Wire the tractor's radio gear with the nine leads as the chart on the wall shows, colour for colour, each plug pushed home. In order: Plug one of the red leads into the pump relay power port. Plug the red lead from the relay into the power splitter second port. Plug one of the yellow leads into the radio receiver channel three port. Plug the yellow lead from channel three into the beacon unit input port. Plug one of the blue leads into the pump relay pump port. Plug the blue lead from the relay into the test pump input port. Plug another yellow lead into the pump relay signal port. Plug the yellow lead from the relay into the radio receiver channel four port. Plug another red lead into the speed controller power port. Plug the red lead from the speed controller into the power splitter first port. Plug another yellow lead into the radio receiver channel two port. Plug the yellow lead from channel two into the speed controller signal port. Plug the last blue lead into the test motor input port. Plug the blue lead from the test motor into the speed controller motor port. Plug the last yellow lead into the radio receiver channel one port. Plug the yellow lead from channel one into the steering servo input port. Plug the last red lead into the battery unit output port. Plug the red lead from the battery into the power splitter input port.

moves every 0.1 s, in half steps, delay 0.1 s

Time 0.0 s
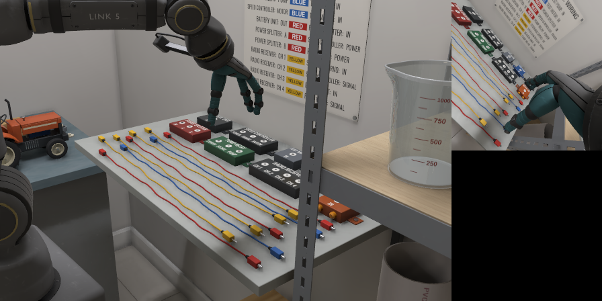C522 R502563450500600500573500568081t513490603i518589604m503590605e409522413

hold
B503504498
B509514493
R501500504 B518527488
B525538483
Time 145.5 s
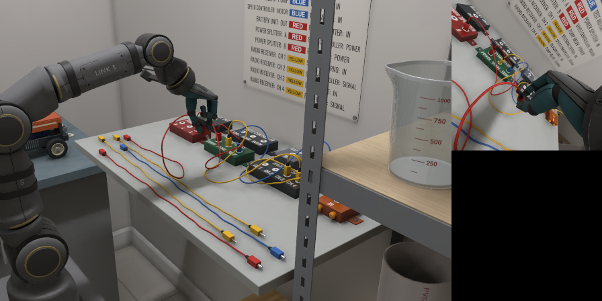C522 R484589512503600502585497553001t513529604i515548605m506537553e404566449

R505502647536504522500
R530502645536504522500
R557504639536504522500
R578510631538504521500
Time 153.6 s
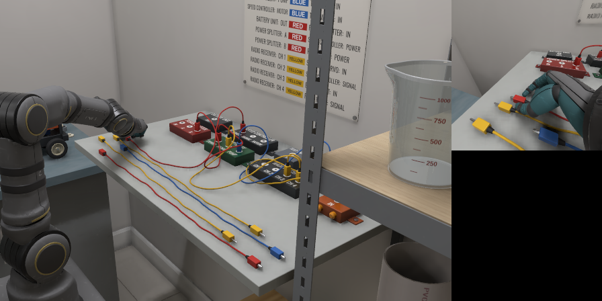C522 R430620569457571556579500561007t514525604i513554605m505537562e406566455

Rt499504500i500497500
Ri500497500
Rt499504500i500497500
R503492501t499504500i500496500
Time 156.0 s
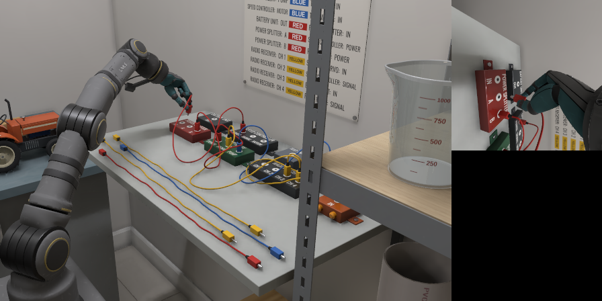C522 R472603581558578476542497591001t513530604i513550605m506538552e422584493

R497536499484492479500t501505499i501495499
Rm500499501
R502506499i501494498
hold
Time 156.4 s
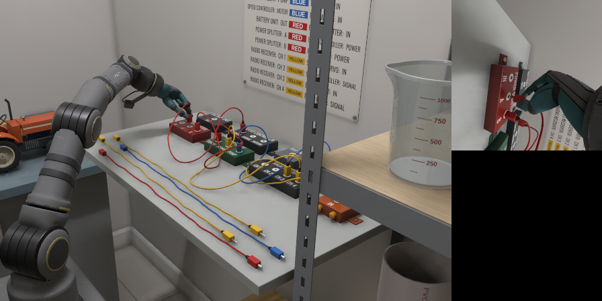C522 R471608581565571473538500592001t514530604i513550605m506537553e420583492

hold
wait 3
R501498497
R502498496
hold
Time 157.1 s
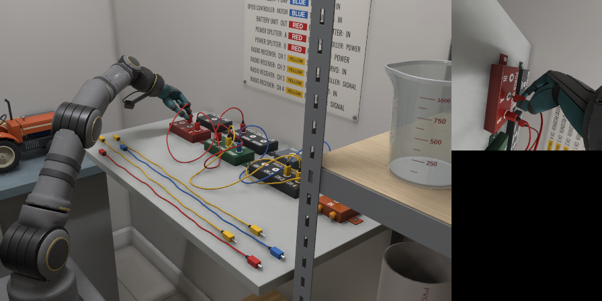C522 R471608581565571473538500592001t514530604i513550605m506537553e420583492

hold
hold
R500498500497500499500t500507498i501493498m500500501
R499500498496500498500t501511496i502490496
R499502498496500498500i502489496m500501500
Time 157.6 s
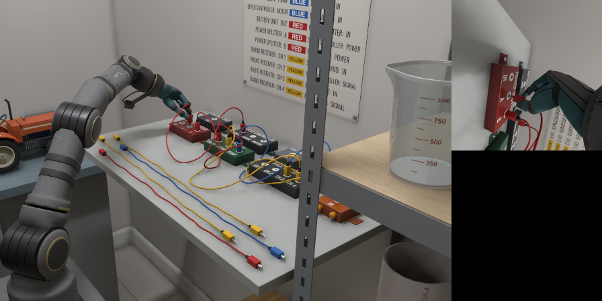C522 R472608581565570472539501592001t514530604i513550605m506537554e420583492

R502504499t501512496
R502508499m500501499
R502510499
hold
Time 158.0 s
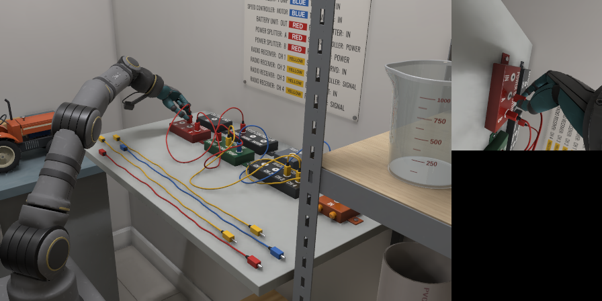C522 R471609581566569471539501592001t514530604i514550605m506538553e420583492

Rt501513496i502487496
R502504499t501515494i502485494
Rt502517493i503482492
Rt503520492i504479491
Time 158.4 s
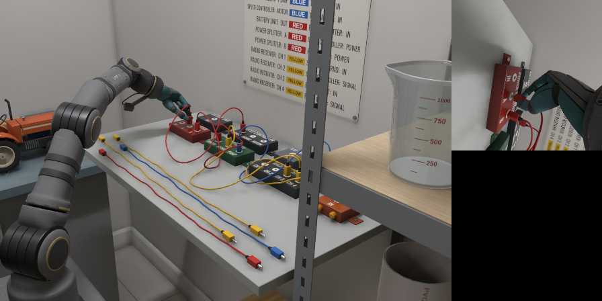C522 R471609581566569471538501592001t513531604i513550605m506538553e420583492

Rt504523489i505476488
R501506497t504524489i505476488
R501510497
R502514496t503524489
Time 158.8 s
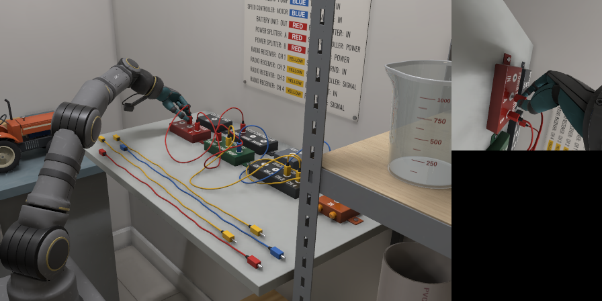C522 R471609581566569472538501592000t514531604i513550605m506538553e420583492

R502518496
R502522496
R502524496
R502524496
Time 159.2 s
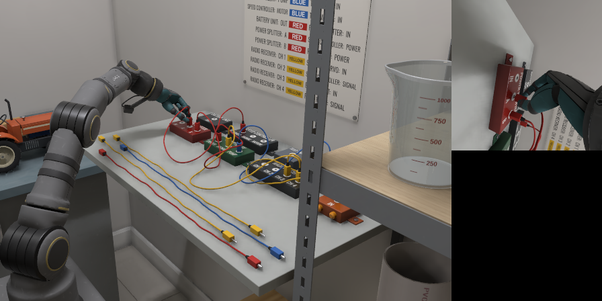C522 R471611581567569472538500592000t512532604i513550605m506538553e420582491

R504522495
hold
R504518495497502502500
Rt506521490
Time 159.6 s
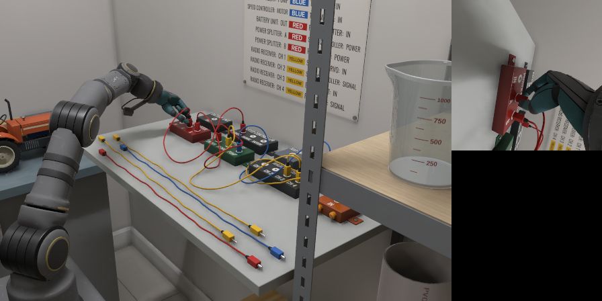C522 R471612580567569472538500592000t511533603i513551605m506538553e420582491

Rt505522489
hold
R504514495t504517493i504479492
R503506498498500501500t501506498i501492498
R503500498500500500500t501499500i500499500
Rt501498500i500500499
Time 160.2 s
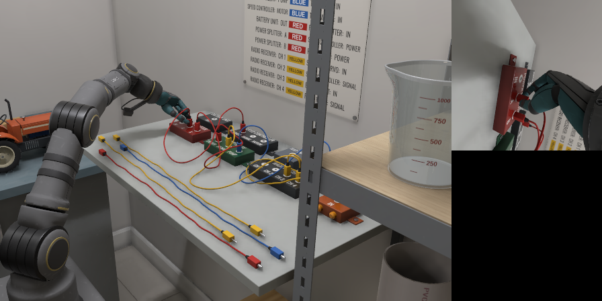C522 R471612580567569471539501592000t510533603i513553606m506538553e420582491

R503498498t501498500i500501499
Rt500498500i500502499
Rt500497500i500503500
R497488499
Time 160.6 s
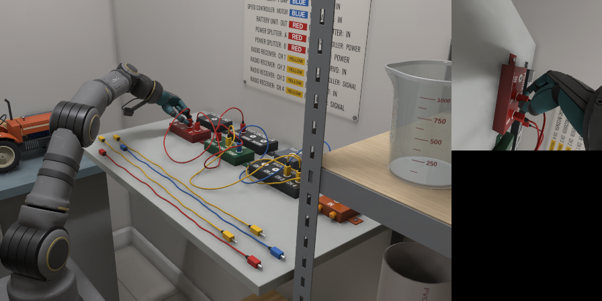C522 R471612580567569471539501592004t510530603i513555605m506538553e420582491

R489474502501500502500t501496500i500501500m500500501
R476452504506502506500t501496501i500499500m500499504
R462436503512504514500t502496501m500500505
R448434498522510526500m500499504
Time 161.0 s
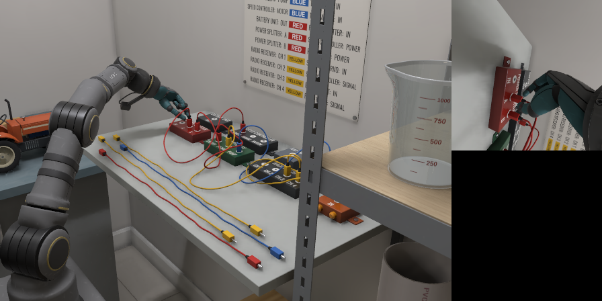C522 R467605581564572473540499592008t511526604i513556605m506537556e419582492

R440442492531514540500
R436458487539516549500t501499500m500498504
R436472482541518552500
R438486478542518554500
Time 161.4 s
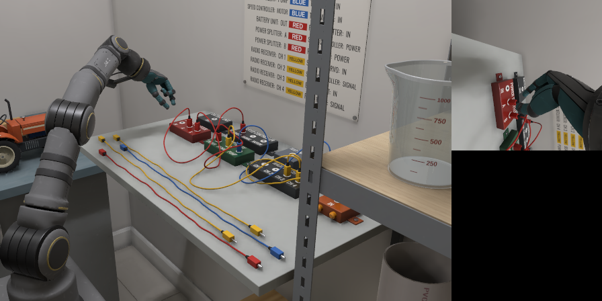C522 R456598580541590485549492587009t513524604i513556605m506536560e418579488

R437494477542518554500
R438496474543518555500m499501501
R438500474543518555500
R438508471543518555500
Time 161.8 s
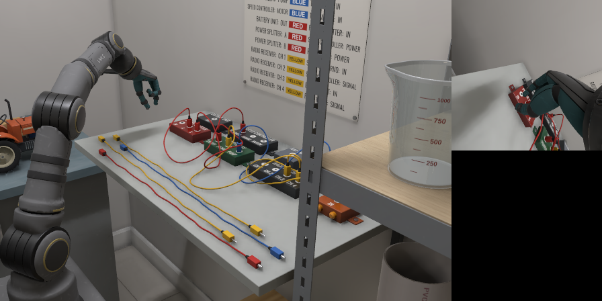C522 R443598576509599507561489578009t513524604i513556605m505536562e416571475

R438520471542518554500
R438538471542518554500
R438556471542518554500
R445574471542518554500
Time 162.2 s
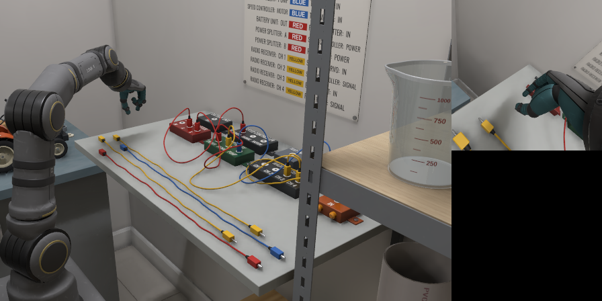C522 R431603573480592533572491569009t513524604i513556605m505536562e409567460

R451584472541518552500
R467578479535514546500
R481566486527512535500
R495546492516508521500
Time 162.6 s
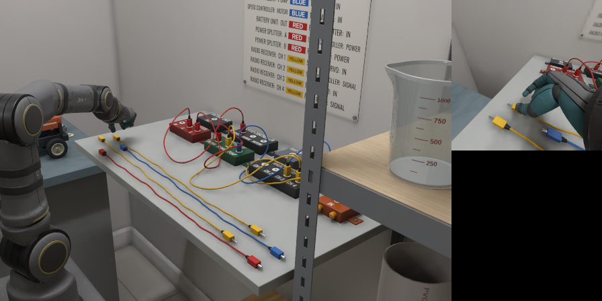C522 R423616569461574554580498561009t513524604i513556605m505536562e404566452

R499532496
hold
R502508499
hold
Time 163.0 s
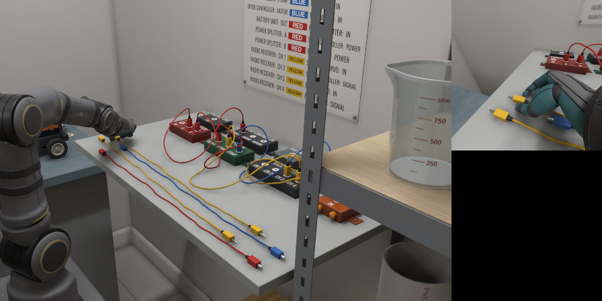C522 R423620569459571557581500559009t513524604i513556605m505536562e405566452

hold
Rt500503500i501497500
Rt500507498i501493498m500500498
R503500501t500506499m500500497
R501500502t500505499i500495499
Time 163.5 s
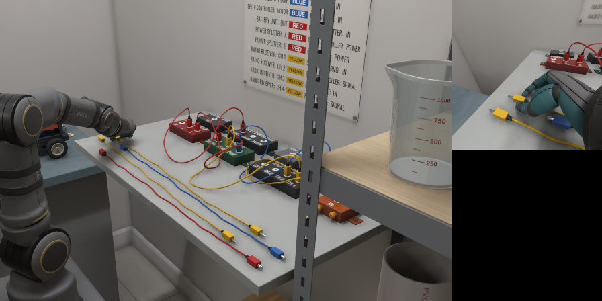C522 R423620569459571557581500559003t514528603i514551604m505536560e405566452

R502500503501500502500t500502500i500498500m500500497
R501500502
Rt499503499i500497499m500500497
hold
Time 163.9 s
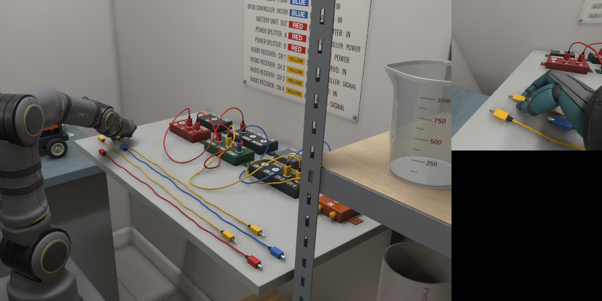C522 R423620569458571557581500559002t514529604i513551604m505536557e405566453

R502494499i500496499m500500497
R502486496499500498500t500504499
R508466490495500496500m500501498
R517446482487500492500
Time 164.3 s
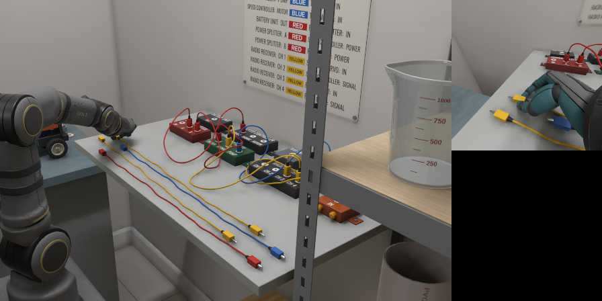C522 R423618569459572556581500559002t513529603i513550604m505537554e404566452

R530428469478502488500
R543420453469504482500
R557422434464504478500
R572432417463504476500t501506499i501494499
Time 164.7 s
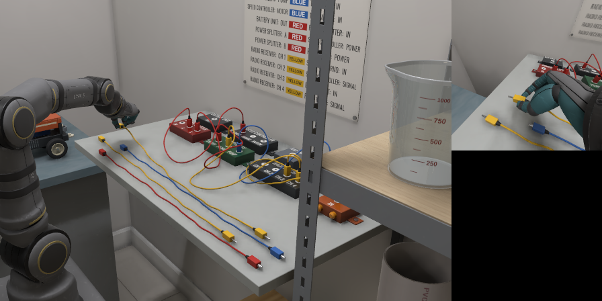C522 R430606561467583545582501558002t513529603i513550604m505537554e402566448

R587446403461504477500t501507498i501493498m500500499
R597462392461504477500t501509497i502491497
R605476386461504477500t501510497i502490496
R610488383461502477500t501511496i502489496
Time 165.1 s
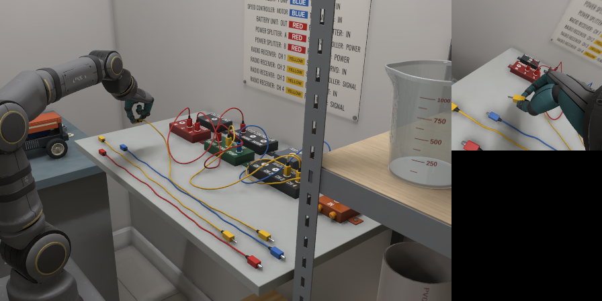C522 R446598543480595526583502555001t513530603i514550605m505537553e400566445

R613494384460502476500
R614500385459504477500t501512496i501488496
R616500389459504477500
R620502391461504477500
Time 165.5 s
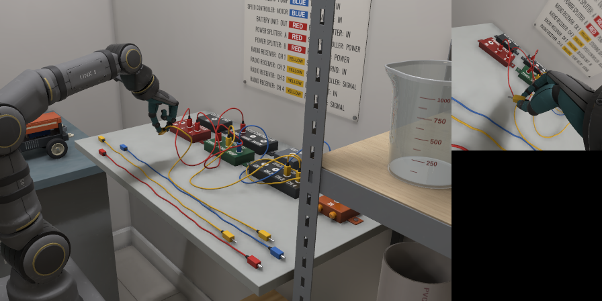C522 R466598523494600504585503553001t513530603i513549605m505537553e400566445

R626502396461504477500
R630502403460504476500
R640502418460504476500
R647502435460502476500
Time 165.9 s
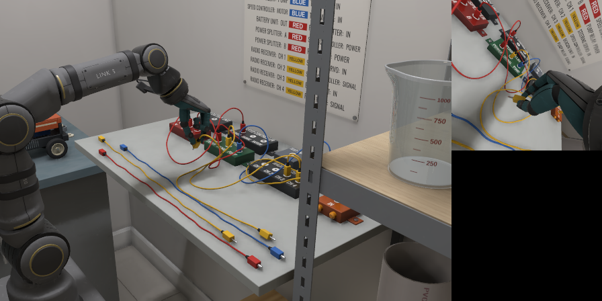C522 R488598505508598481586503550001t513530603i513549605m505537553e405566449

R650504462460502476500
R648504492460504476500
R634510518462504475500
R613516538462502475500
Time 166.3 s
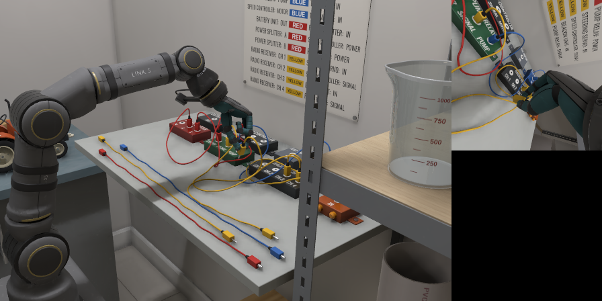C522 R513598501519589459588503548001t513530603i513549605m505537553e420568460

R588528543463502476500
R565540541464502478500
R542544532470502479500
R524538522479500485500
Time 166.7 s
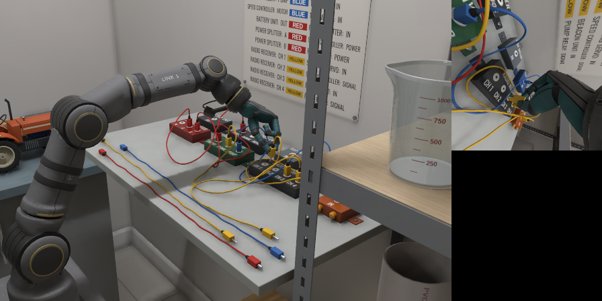C522 R526603507529575441589501545001t513530603i513549605m505537553e430574471

R510526512489500490500
hold
R501504502498498497500
hold
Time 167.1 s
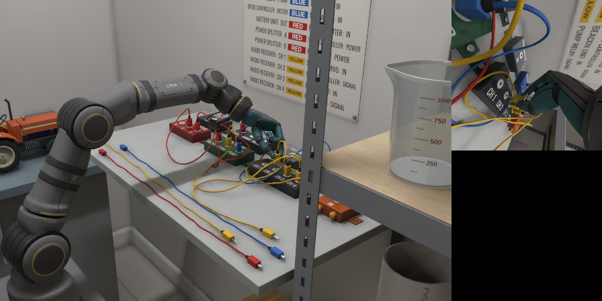C522 R528606508532571437589500546001t513530603i513549605m505537553e431575473

hold
hold
hold
R497500499505500497500
R497502499507500493500
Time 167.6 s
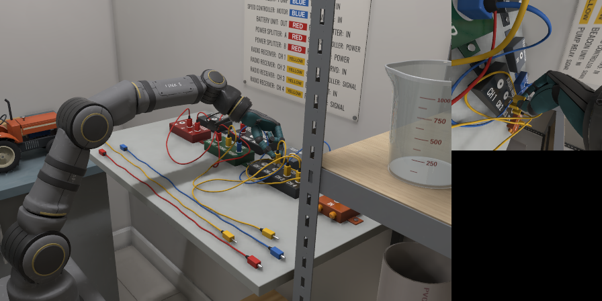C522 R527606509533571437589499546001t513530603i513549605m505537553e430575473

R497502499
R499506498
R500510500
R500512500
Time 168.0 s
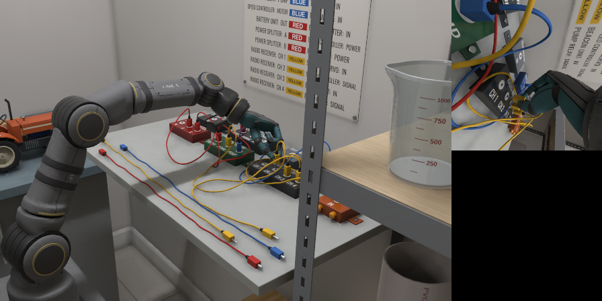C522 R527607509535571439589495546001t513530603i513549605m505537553e429574472

R502510499
R501506497500502500500
hold
hold
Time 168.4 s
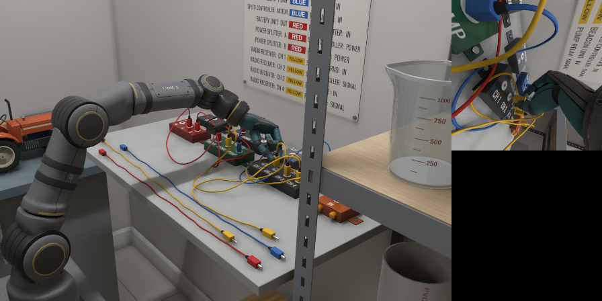C522 R527608509535571439589495546001t513530603i513549605m505537553e429574472

hold
R500506500t503518493i504481491
R500512500t503522491i504478489
R499516498t503523490i505476488
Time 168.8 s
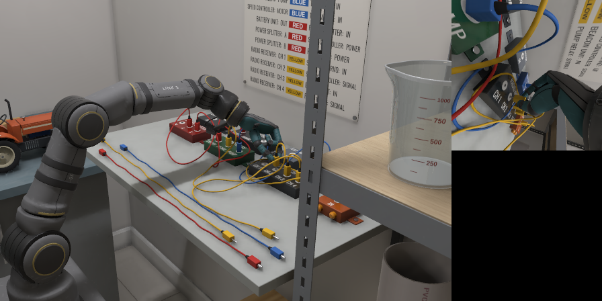C522 R527609509535571439589495545000t513530603i513549604m505537553e429574472

R501522497
R499522496
R499526496
R499528496
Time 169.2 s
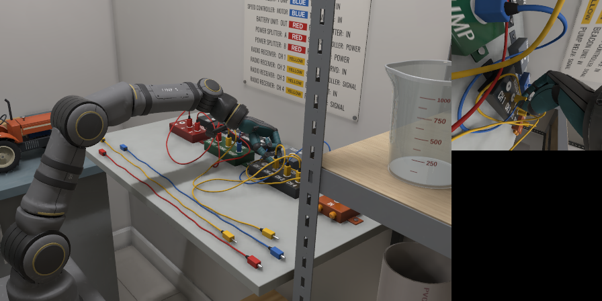C522 R526611509536571439589494546000t510531603i513549605m505537553e428573472

R501524494
R499516496
Rt507521490
R499506496
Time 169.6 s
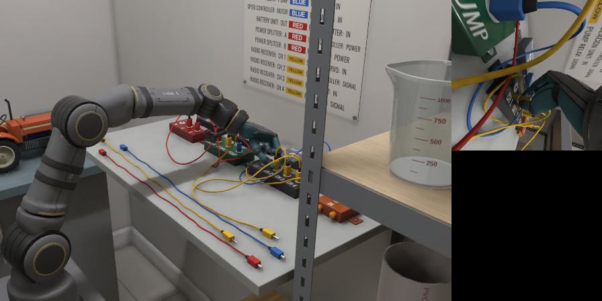C522 R527613508535571439589495546000t511532603i513550605m505537553e428574472

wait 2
R502502496t503511496i502487495
R503500498500500500500t499500500i500499500
Rt500499500i500501500
Rt500499500i500501500
Rt501499500i500502500
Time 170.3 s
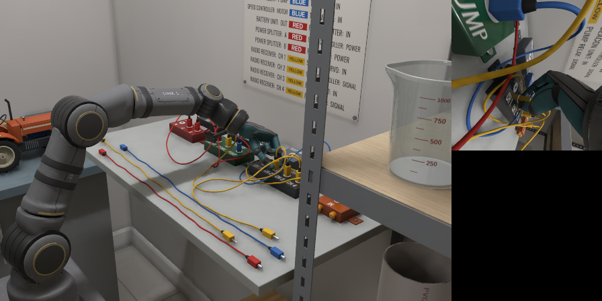C522 R527613508536571439589494546002t510530603i513552605m505537553e428574472

R502498499t501498500i500502500
R499488503t501498500i500502500
R495474508t500498500
R491448515t501497500m500499502
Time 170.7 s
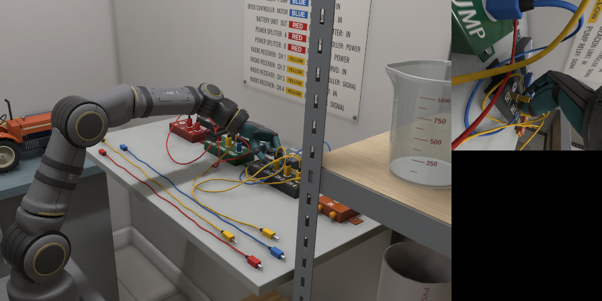C522 R527612509535571439589495546005t511528603i513554605m505537553e428574472

R487424516t501497501m500499506
R487410502500498500500t501497501m500500505
R486408478498494501500m500500503
R487418444498490501500t501498500m500500502
